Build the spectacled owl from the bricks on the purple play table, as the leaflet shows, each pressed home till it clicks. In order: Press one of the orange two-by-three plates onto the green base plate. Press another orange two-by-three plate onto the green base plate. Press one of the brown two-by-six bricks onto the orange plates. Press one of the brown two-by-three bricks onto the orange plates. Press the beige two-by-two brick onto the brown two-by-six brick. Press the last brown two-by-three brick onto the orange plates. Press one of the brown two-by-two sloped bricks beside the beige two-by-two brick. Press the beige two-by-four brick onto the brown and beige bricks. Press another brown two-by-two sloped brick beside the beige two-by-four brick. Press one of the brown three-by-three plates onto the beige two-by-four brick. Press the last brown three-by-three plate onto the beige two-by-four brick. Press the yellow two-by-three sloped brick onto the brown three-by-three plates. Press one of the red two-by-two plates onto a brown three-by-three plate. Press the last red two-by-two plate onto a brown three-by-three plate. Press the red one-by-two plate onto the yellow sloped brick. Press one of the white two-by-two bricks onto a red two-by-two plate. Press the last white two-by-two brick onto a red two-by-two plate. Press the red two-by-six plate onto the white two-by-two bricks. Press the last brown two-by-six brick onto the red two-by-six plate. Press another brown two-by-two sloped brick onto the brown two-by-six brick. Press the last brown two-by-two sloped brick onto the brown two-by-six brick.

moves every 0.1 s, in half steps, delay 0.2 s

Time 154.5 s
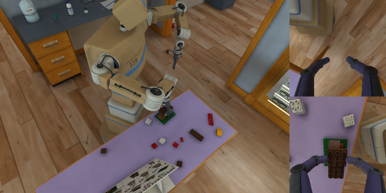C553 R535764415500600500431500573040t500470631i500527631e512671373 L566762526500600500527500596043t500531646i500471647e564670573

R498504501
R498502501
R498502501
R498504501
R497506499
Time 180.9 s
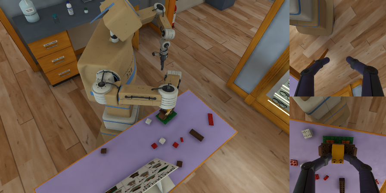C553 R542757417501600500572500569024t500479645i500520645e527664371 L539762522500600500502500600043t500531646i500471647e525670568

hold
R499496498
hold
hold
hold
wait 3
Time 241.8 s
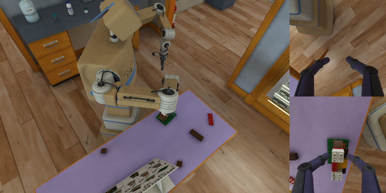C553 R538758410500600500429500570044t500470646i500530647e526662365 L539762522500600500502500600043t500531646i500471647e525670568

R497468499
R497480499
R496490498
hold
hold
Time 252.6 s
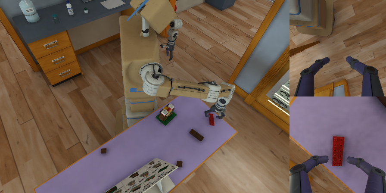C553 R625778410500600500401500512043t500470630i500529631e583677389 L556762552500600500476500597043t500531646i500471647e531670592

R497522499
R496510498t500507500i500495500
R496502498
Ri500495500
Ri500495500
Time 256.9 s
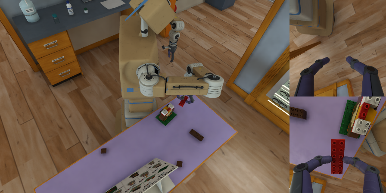C553 R570755428500600500417500556025t500478630i500520631e579660383 L560763546500600499483501598043t500531646i500471647e536670589

B483489446
B487491459
B494495479
hold
hold
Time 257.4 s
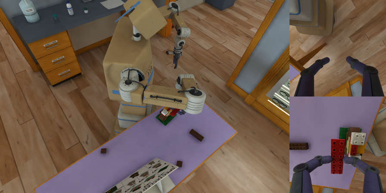C553 R555755409500600500429500570025t500478630i500520631e555660363 L567762526500600500501500600043t500531646i500471647e552670573

hold
hold
hold
hold
hold
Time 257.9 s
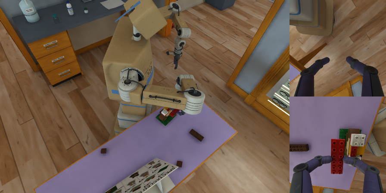C553 R555755408500600500429500570025t500478630i500520631e553660362 L567763526500600500501500600043t500531646i500471647e553670572

R496496500
R489494505
R470488517
R453488527
R447496532
R453504530
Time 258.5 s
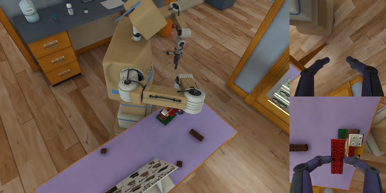C553 R553754410500600500429500570025t500478630i500520631e554659363 L567762526500600500501500600043t500531646i500471647e553670572

R471506518
R487506506
hold
hold
hold
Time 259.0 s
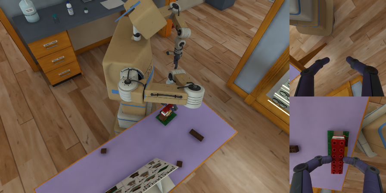C553 R544755416500600500429500570025t500478630i500520631e555661371 L567763526500600500501500600043t500531646i500471647e553670572

hold
hold
R496498498
hold
hold
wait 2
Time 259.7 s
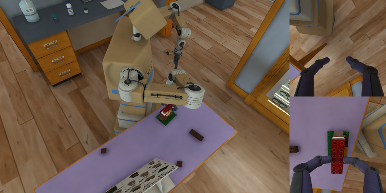C553 R544755416500600500429500570025t500478630i500520631e555662370 L567763526500600500501500600043t500531646i500471647e553670572

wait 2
R496500498
R496504498500502500500
R496506498
R497506499
R497508499
R497508499
R499508498
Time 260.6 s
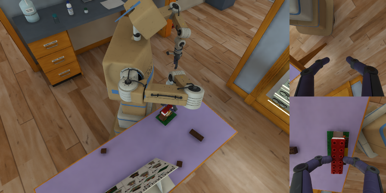C553 R543757416500600500430500571025t500478630i500520631e555663370 L567762526500600500501500600043t500531646i500471647e553670572

R499512498
R497514499
R497514499
Rt500517492i500472482
hold
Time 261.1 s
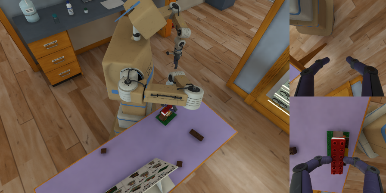C553 R543758416500600500430500571025t500478628i500520631e555664370 L567762526500600500501500600043t500531646i500471647e553670572

R497512499
hold
Rt500513495i500478488
R496506498t500505498i500491497
R498500497t500499500i500501501
R498496497t500497500i500503501
R498494497t500499500i500501501
Rt500497500i500503500
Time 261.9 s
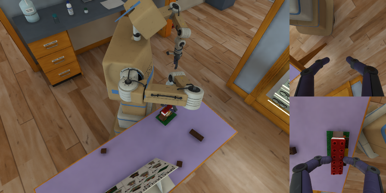C553 R543758416500600500430500571026t500477628i500520630e555664370 L567763526500600500501500600043t500531646i500471647e553670572

R497496499t500494501i500508500
hold
hold
Rt500499501
hold
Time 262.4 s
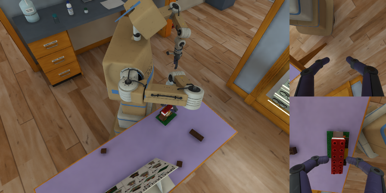C553 R543758416500600500430500571041t500471629i500528631e555664370 L567762526500600500501500600043t500531646i500471647e553670572

hold
R497496499500498500500
R497488499500486500500
R499480498500468500500t500497500i500503499
R500484496500436500500
R498492494500406500500i500502500e499482498 Le502498499
R500498496500390500500e501484502
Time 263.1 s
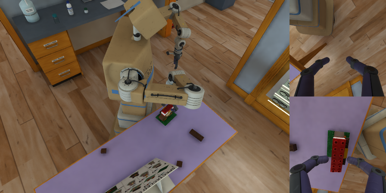C553 R543756416500600500423500563043t500470630i500530631e555662370 L567762526500600500501500600043t500531646i500471647e553670572

R499498498502382499500
R499498498502384499500
R498496497499386498500
R496498498499406498500e502484506
R497498499500430500500
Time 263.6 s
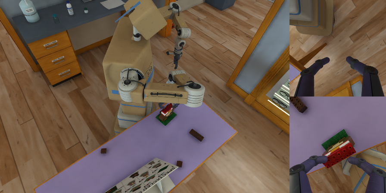C553 R544755415500600501403500475048t500467630i500532631e555659370 L567762526500600500501500600043t500531646i500471647e553670572

R499502498500460500500
R496510498
R497516499
R497524499
R496530498
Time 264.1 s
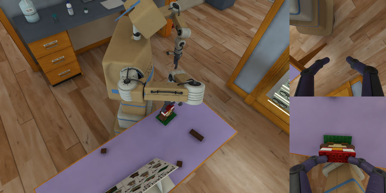C553 R544756415500600500429500429047t500468629i500532631e555657372 L567763526500600500501500600043t500531646i500471647e553669571

R494530499t500499503i500500502
hold
Rt500498506i500499505
Ri500498506
R493526497t500498507
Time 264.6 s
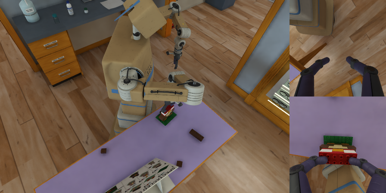C553 R544758415501600499429500429048t500469626i500534627e555659372 L567763526500600500501500600043t500531646i500471647e553669571

R493524497t500496509i500500509
R493508497t500495509i500500510
R493490497t500494509i500500510
R494484499i500501508
R496480498t500493505
R497482499t500498501i500502502
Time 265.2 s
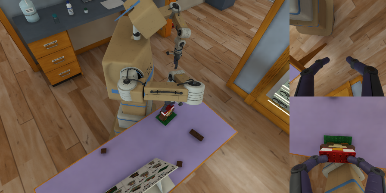C553 R544755415500600500429500429048t500467634i500532636e555657372 L568763526500600500501500600043t500531646i500471647e553670571

R497486499t500502497i500501496
R497482499t500503496i500500495
R496476498i500500495
R496478498t500500499
R497486499
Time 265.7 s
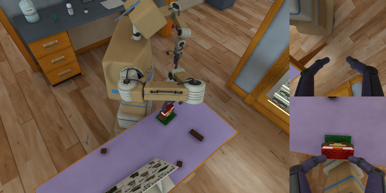C553 R544751415500600500429500429051t500465633i500533635e555654371 L567762526500600500501500600043t500531646i500471647e553669571

hold
Rt500501500
hold
hold
Rt500499501i500502501
Rt500490508i500511508
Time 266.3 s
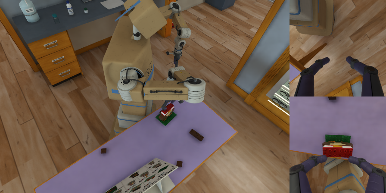C553 R544749415500600500429500429051t500466633i500534633e555652371 L567762526500600500501500600043t500531646i500471647e553669571

Rt500480513i500525514
Rt500467512i500532512
Rt500470506i500528506
Rt500480500i500517500
hold
Ri500503500
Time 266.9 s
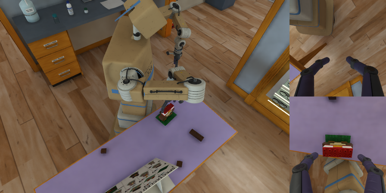C553 R544749415500600500429500429116t500434647i500566647e555652371 L567762526500600500501500600043t500531646i500471647e553669571

Rt500499500
hold
R498498497t500512500i500487500
R500496496
R513494487t500511500
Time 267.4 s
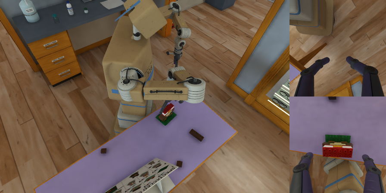C553 R544749415500600500429500429126t500425646i500574647e555652371 L567762526500600500501500600043t500531646i500471647e553669571

R534492471t500507499i500490499
R557498452t500506500i500489500
R579512433t500506500i500488500
R591526423500498500500t500506500i500488500
R595536423502496499500t500507500i500488500
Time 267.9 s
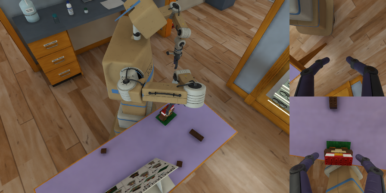C553 R553749408500600500429500429095t500442646i500554647e553651364 L567762526500600500501500600043t500531646i500471647e553669571

R595544426501496497500t500507500i500488500e493524474
R594548424499496498500t500508500i500488500
R591548428499494498500t500508500i500488500
R588550430t500508500i500495500
R574548441500496496500t500508500i500495500
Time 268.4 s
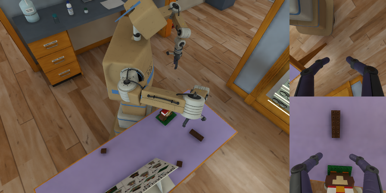C553 R577760389499600500431499427068t500453646i500537647e551657354 L567762526500600500501500600043t500531646i500471647e553670572

R553542457500496496500t500511500i500497500
R530530476t500504500i500499500e504540514
R511518491t500507499i500486497
R502506499t500504500i500499500
R498500501t500509498i500488497
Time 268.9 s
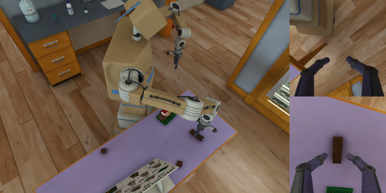C553 R592770378500600500434500425050t500464646i500531647e552667358 L567763526500600500501500600043t500531646i500471647e553670572

Rt500502500i500505501
hold
hold
R497502499
R497508499
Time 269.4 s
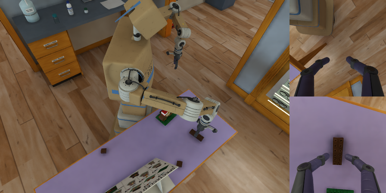C553 R592771378500600500434500425041t500470645i500528646e552668358 L567762526500600500501500600043t500531646i500471647e553670572

R497526502
R497538502t500504500i500497500
R497534499t500507499i500490498
R496518498t500503500i500496500
R497506499t500504501i500496501
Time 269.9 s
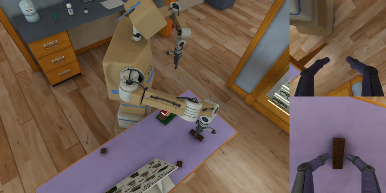C553 R592777378500600500434500425040t500471646i500528646e552672360 L567763526500600500501500600043t500531646i500471647e553670572

Rt500503501i500498501
Ri500496501
Rt500505500i500495500
Rt500507498i500491497
Rt500518493i500474489
Rt500528486i500460477
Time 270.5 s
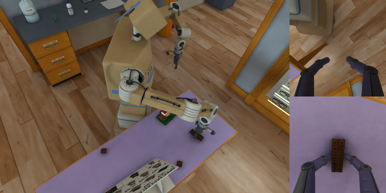C553 R592779378500600500434500425028t500477646i500522647e552674360 L567762526500600500501500600043t500531646i500471647e553670572

Rt500530485i500458475
Rt500530485i500457475
hold
Rt500529486
hold
R497496499
R497494499
R497488499
R494470502500498500500
R485450507500490500500
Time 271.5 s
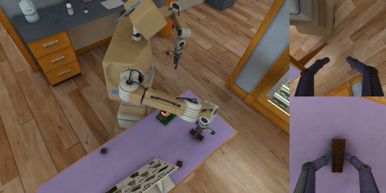C553 R592779378500600500434500425025t500480645i500521646e552674360 L567762526500600500501500600043t500531646i500471647e553670572

R466438521500472500500
R444436538500452500500
R424438555500434500500
R411442566501422502500
R406446569499416503500
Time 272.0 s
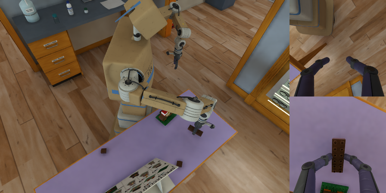C553 R586767383501600500448501414025t500480645i500521646e551664355 L567763526500600500501500600043t500531646i500471647e553670572

R406444572499414503500
R406448569499416503500
R403452571499416503500
R406462572501418502500
R411472568501424502500
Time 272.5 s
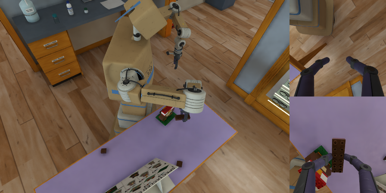C553 R564753400501600500518500402025t500480645i500521646e551650359 L567763526500600500501500600043t500531646i500471647e553670572

R432490550499442503500
R452504533499460503500
R475508516501480502500
R489504505
hold
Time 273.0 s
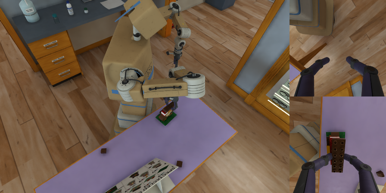C553 R545748415500600500569500428025t500480645i500521646e554646373 L567763526500600500501500600043t500531646i500471647e553670572

hold
hold
hold
R499498498
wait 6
R497502499
R497504499
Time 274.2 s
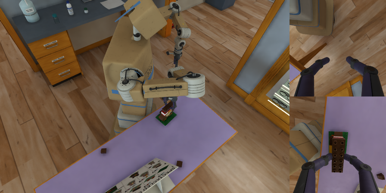C553 R544749416500600500571500429025t500480645i500521646e554647374 L567763526500600500501500600043t500531646i500471647e553670572

R496506498
R496506498
R497508499
R497508499
R497510499
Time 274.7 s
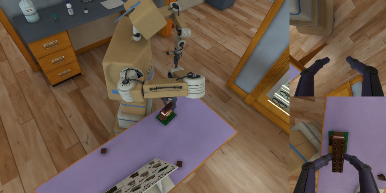C553 R543751416500600500571500429025t500480645i500521646e554648374 L567762526500600500501500600043t500531646i500471647e553670572

R497514499
R499516498
R498518497
hold
hold
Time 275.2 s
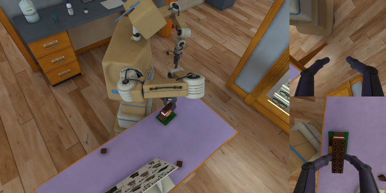C553 R543752416500600500571500429024t500480645i500521645e554649374 L567762526500600500501500600043t500531646i500471647e553670572

hold
R496508498t500515494i500476491
R496502498t500501500i500499500
R496500498t500498500i500502500
R497498499t500496500i500503500
R497496499t500493500i500506500
R497492499500502500500t500492500i500507500
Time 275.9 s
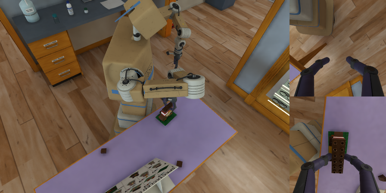C553 R543752416500600501571500429028t500478645i500523646e554649374 L567763526500600500501500600043t500531646i500471647e553670571

R496474498500514500500t500495501
R498460497500532500500t500496501i500505501
R499466498500564500500
R500484500500594500500t500498500
R497496499500610500500i500501500
